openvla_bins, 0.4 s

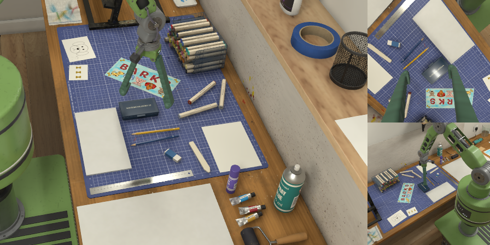R -127 -87 1771, -8 71 70, -95 -28 17, 140. Camera 1306, 8 -70 -71

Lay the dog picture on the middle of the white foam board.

128 92 194 125 148 147 255
